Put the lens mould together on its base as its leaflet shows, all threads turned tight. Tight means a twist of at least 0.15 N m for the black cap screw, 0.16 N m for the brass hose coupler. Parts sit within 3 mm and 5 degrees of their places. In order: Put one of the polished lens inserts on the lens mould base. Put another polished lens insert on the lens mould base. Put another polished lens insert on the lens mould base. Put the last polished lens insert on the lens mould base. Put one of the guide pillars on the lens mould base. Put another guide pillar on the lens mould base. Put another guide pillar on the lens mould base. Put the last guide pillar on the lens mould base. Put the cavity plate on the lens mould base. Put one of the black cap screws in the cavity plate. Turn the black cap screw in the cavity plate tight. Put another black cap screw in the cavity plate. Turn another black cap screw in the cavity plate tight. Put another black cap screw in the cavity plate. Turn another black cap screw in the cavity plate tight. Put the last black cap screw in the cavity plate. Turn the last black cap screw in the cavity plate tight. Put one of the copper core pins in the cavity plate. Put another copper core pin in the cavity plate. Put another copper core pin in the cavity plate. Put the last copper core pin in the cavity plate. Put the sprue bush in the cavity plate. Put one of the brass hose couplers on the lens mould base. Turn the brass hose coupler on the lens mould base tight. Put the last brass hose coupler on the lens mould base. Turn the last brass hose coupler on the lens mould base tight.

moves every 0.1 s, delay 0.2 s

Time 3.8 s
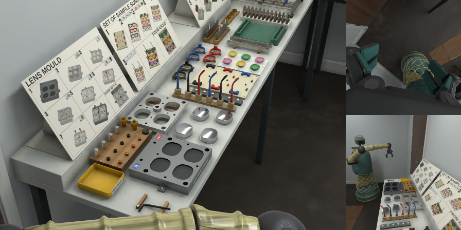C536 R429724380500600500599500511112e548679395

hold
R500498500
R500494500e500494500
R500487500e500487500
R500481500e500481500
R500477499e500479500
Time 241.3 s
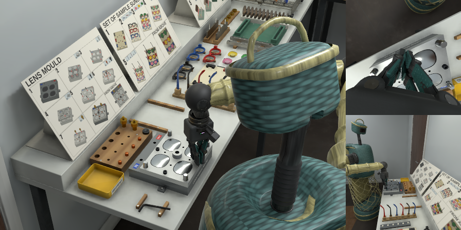C536 R519758547500600500404500471003e640688559

R500502499500552500500e494502502
R500502499500553500500e494502502
R500502499500553500500e494503503
R500502499500553500500e494504503
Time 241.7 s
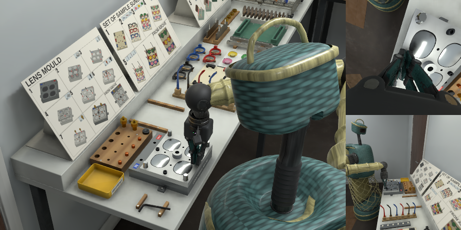C536 R519758547500600500411500546003e640687559

R500502499500552500500
R500502499500552500500e494503502
R500502499500552500500
R500502499500552500500e494503502
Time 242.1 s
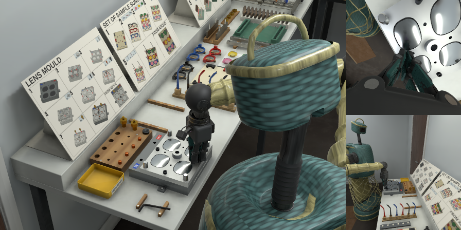C536 R519758547500600500469500595003e639687559

R500502499500553500500
R500502499500553500500e494502502
R500502499500552500500e494505503
R500502499500552500500
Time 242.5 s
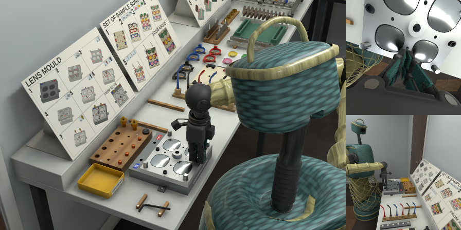C536 R519758547500600500546500589003e639686559

R500502499500552500500e494501502
R500502499500552500500
R500502499500552500500e494502502
R500502499500552500500e494505503
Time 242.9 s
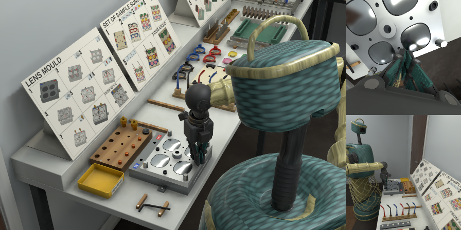C536 R519758547500600500595500532003e639685559

R500502499500552500500
R500502499500552500500e494502502
R500502499500551500500
R500502499500537500500e493503502
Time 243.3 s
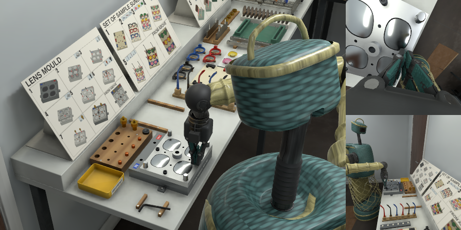C536 R519759547500600500590500456003e639684559

R500502499500516500500
hold
hold
R500502499500500500514
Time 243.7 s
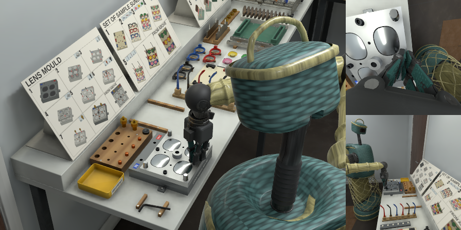C536 R519759547500600500563500423003e639684559

hold
hold
hold
R500500499500493500500
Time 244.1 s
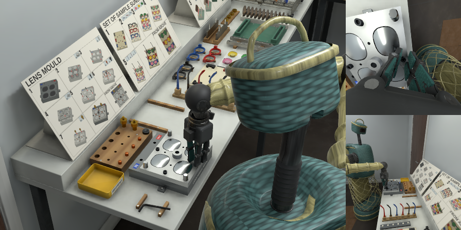C536 R519759547500600500563500422020e639684559

R500500499500474500500e494503502
R500500499500457500500e494507503
R500500499500450500500
R500501499500449500500e494505503
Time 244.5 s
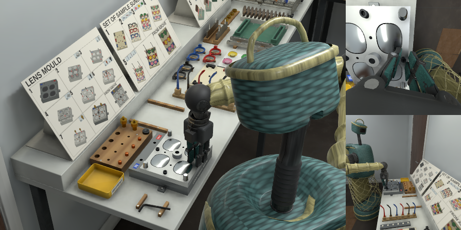C536 R519759548500600500581500441020e639684559

R500501498500448500500
R500500499500448500500e495505502
R500499499501449500500
R501500499500449500500e495506502
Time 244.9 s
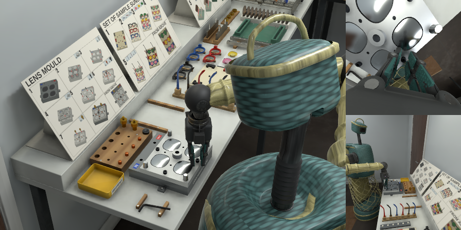C536 R519759547500600500599500514020e639685559

R500500499500449500500e495508503
R500502499500449500500
R500501499500449500500e494503502
R500500498500449500500e495506502
